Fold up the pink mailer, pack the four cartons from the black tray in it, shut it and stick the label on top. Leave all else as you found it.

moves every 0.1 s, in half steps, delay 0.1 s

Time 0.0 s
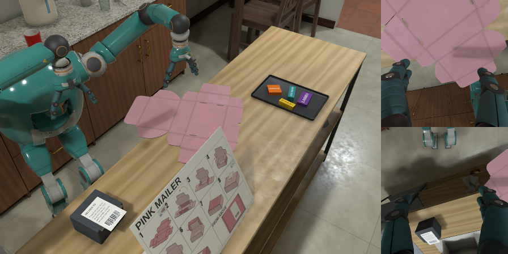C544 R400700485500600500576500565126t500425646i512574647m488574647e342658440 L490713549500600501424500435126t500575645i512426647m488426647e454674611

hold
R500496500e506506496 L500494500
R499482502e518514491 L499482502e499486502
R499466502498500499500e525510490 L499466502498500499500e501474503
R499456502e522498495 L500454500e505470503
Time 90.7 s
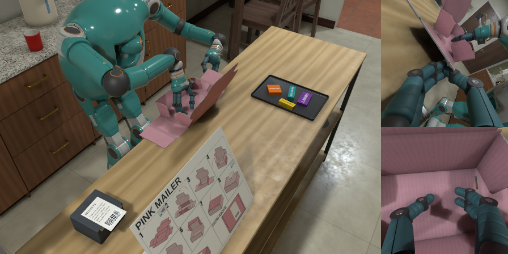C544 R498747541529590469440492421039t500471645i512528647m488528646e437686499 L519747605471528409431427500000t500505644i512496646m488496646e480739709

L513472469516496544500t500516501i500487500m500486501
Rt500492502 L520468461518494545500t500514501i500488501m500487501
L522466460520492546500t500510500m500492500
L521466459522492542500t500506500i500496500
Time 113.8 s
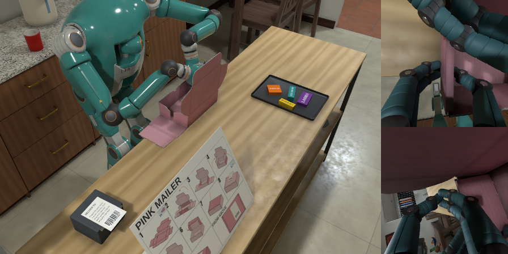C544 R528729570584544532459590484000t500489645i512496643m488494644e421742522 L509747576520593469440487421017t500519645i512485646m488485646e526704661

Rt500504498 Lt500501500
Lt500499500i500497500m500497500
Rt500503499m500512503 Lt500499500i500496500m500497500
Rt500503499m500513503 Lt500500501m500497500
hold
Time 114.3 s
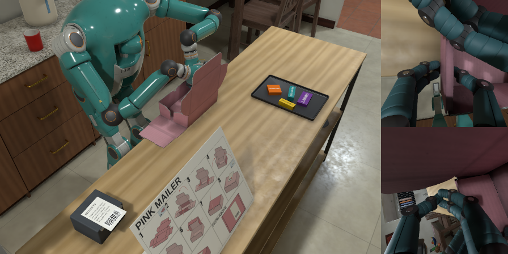C544 R528729570584544532459590484000t500489645i512496643m488494643e421742522 L508747576520593469440487421021t500520645i512482646m488482646e526704661

Ri500508503
hold
Rm500514503
R501540494
R503528495
R504510496
R505490498i500507502
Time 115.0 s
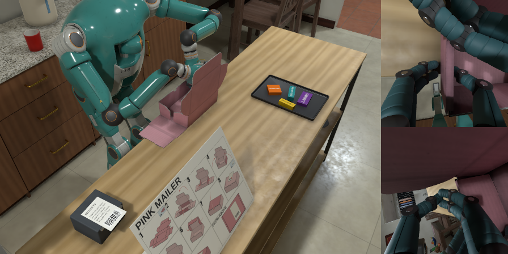C544 R528729570584545532458589484000t500489645i512497644m488495643e422742522 L509747576520593469440487421023t500521646i512480646m488481646e526704661

R504474500
R502476501
Rt500509496i500494498m500495498
Rt500518491i500487494m500486494
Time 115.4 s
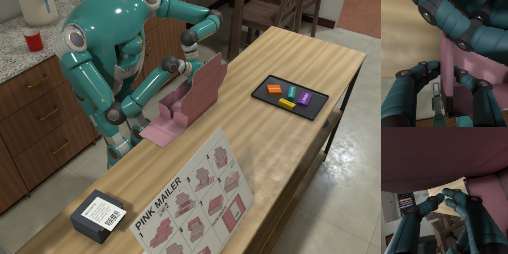C544 R529724569584544532458590484000t500492644i512504645m488507646e424740522 L509747575520593469440487421023t500521646i512480646m488481646e526704661

Rt500520489i500485492m500483492
Rt500512494i500490495m500491496
Rt500504498i500496498m500497499
Rt500498501i500501500m500502501 L500504500
R500504500t500496501i500502501m500503501
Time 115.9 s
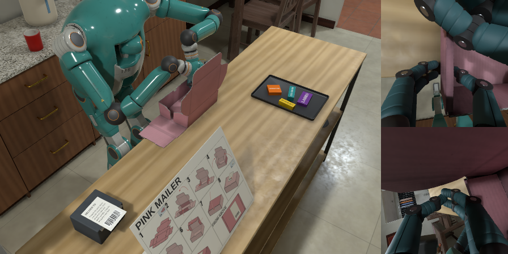C544 R529724570584544532459590484000t500497642i512502645m488502644e424740522 L509747576520593469440487421023t500521646i512480646m488481646e526704661

L500504500
hold
hold
Rt500508496i500494497m500493497
R500508500t500516492i500488494m500486494
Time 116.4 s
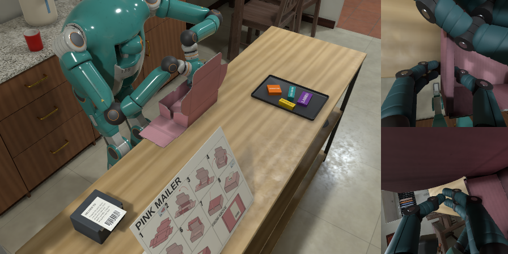C544 R529724570584544532459590484000t500493643i512504646m488505646e424741522 L509747576520593469440487421023t500521646i512480646m488481646e526704661

R499520497500502500500t500518489i500485492m500484492 L499502497500504500500
R497528496t500511494i500491495m500490496 Lt500494500i500504501m500504501
R497528496500502500500t500504498i500496498m500496499
R500526496t500497501i500501501m500502501 Lt500494499i500504500m500504500
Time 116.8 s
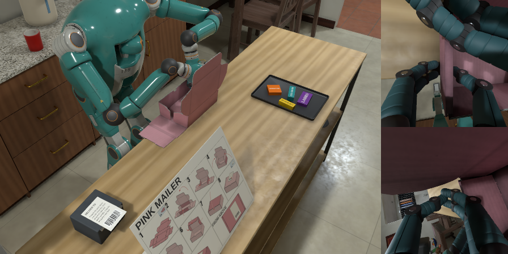C544 R529727569584544531459590485000t500498642i512501645m488502644e422742522 L509748575520593469439487422023t500520646i512480646m488481646e526704661

R500532496499502502500t500497501i500503501m500505501 Lt500500499i500506500m500506500
R500534496 Lt500498499i500502499m500502499
L504502500t500489496i500507497m500507497
Rt500501500 Lt500479492i500512495m500512495
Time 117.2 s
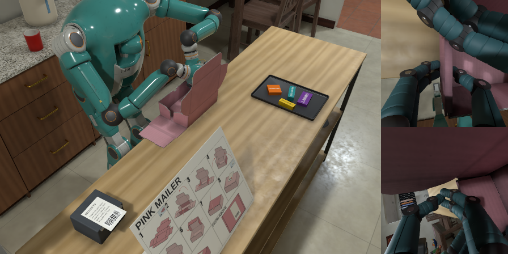C544 R528728569585543530460590485000t500492643i512500644m488498644e421743522 L509747575520593469439487422016t500518646i512485647m488485647e526704661

Rt500501500i500505502m500508502 Lt500474488i500517493m500517493
Rt500501500 L504500502
R503532495500502500500t500500499
Rm500509502 Lt500477488
hold
R502530496t500501500
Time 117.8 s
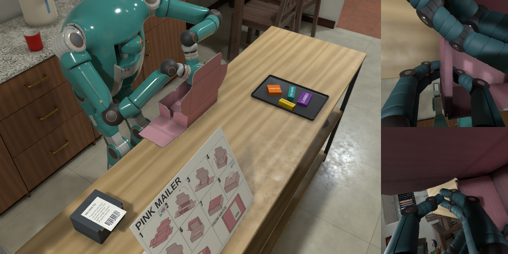C544 R528728569585544530459590485000t500490643i512499644m488497644e422743523 L509748575520593468439486422012t500515645i512486646m488486646e526704662

hold
Rm500510503
R502528496
R504524497t500501500
R504522497m500510502
R504518497m500510502
R504514497
R503512499
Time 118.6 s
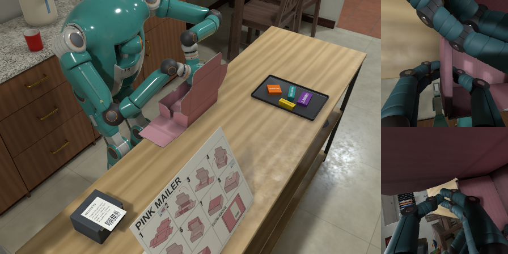C544 R528728569585544530458590485000t500491643i512500645m488498644e422742523 L509748575519593468439486422012t500515645i512486646m488486646e526704661

R503510499i500504501
R503506499m500509503
R503506499 L502500501500502500500
Ri500502501m500507502
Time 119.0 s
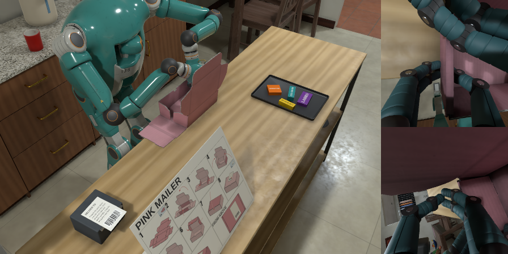C544 R529728569585544530458590485000t500492643i512502645m488500644e423742523 L509748575520593469439487422009t500513645i512487646m488487646e526704662

Rt500503499i500498499m500503500 L500498500500500500500t500482491i500515494m500515494
Rt500511494i500491496m500496497
Rt500518489i500485492m500490494
R501514498t500512493i500490495m500495496
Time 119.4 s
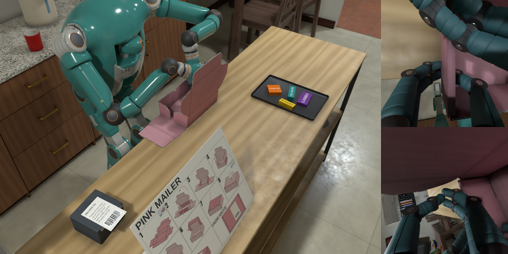C544 R529727569585544530458590485000t500493643i512503645m488502644e423742523 L509748576520593469439487422004t500510644i512489645m488489645e526704662

R499522497t500504498i500497498m500501500
R498532495t500497502i500502501m500507503
R498540495t500496502i500503501m500509503
R500544496m500510503
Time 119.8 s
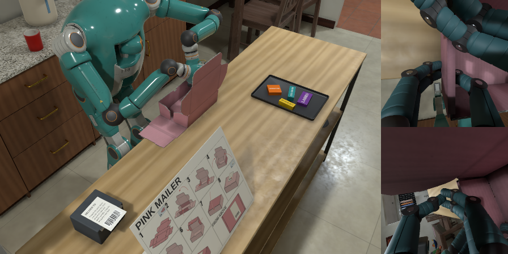C544 R528728569585543530459590486000t500494641i512501644m488499643e421743523 L509748576520593469439487422004t500510644i512489646m488489646e526704662

R501548494
R501546494i500504502
Ri500505502
hold
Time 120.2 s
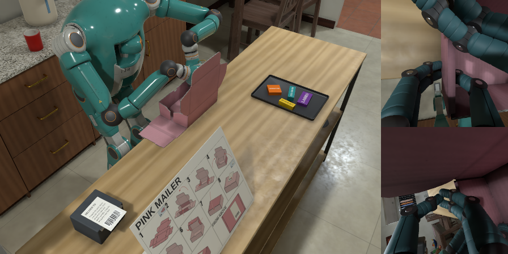C544 R528729569585544530459590485000t500490643i512498644m488495643e421743522 L509748576520593469439487422004t500511644i512489645m488489645e526704662

hold
Lt500490495i500507497m500507497
Lt500501500i500501500m500501500
Lt500501500i500499500m500499500
Lt500503500i500498500m500498500
Lt500503500i500497500m500497500
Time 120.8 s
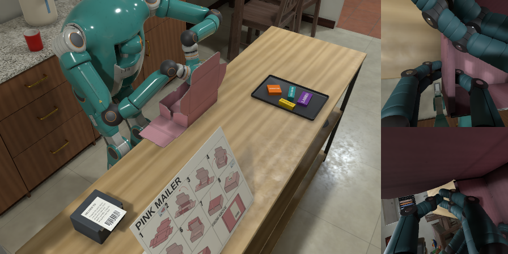C544 R528729569585544530458590485000t500489643i512498644m488495643e421743522 L509748576520593469439487422007t500512645i512488646m488488646e526704662

Lt500507500i500494500m500494500
Li500493500m500493500
Lt500505500i500496500m500496500
hold
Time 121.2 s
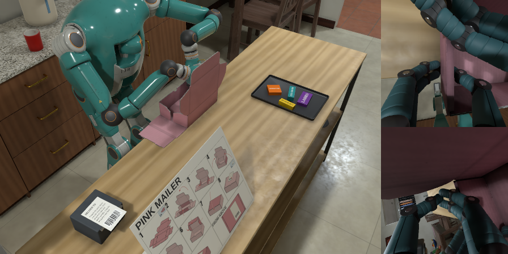C544 R528729569585544530459590485000t500489643i512498644m488495643e421743522 L509748576520593469438487422019t500518645i512482646m488482646e526704662

hold
hold
hold
Lt500501501
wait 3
R502534496
R504520497
R506500501 Lm500499501
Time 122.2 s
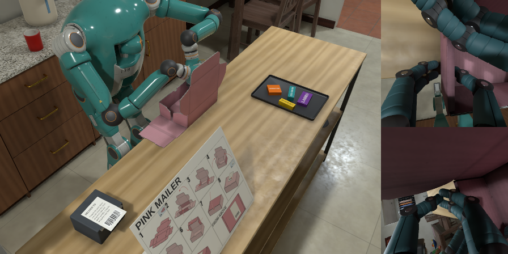C544 R528729569585544530458590485000t500489643i512498644m488495643e421743522 L509748576520593469439487422024t500522646i512480646m488481646e526704662

R505480503
R504472502
R502480501t500505499i500498499m500499500 Lm500498501
Rt500514494i500491496m500490496 Lm500499500
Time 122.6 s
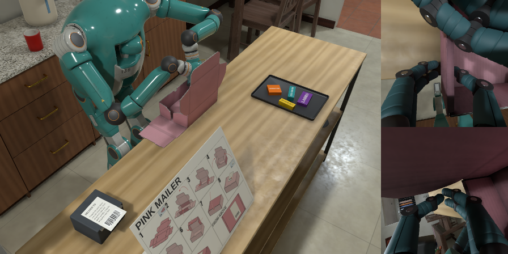C544 R529725569585545529458590485000t500491643i512503645m488507646e424741522 L509747576520593469438487422024t500522646i512480646m488480647e527704662

Rt500496502i500502501m500500501
Rt500494503
R489496486
R467486459499498502500t500498501i500501501m500501501
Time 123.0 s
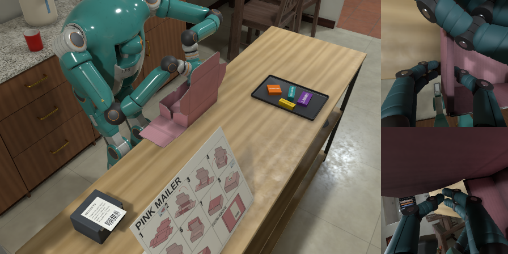C544 R529724569585544530459590485000t500490644i512504646m488506646e424741522 L509747576520593469439487422024t500522646i512480646m488480647e526704662

R447484440497496505500t500501500 L500490500
R434490436496492509500m500499500 L500468500
R429496436494488513500t500502501 L500446500
R427498437493486514500t500499500i500498499m500499499 L500434500
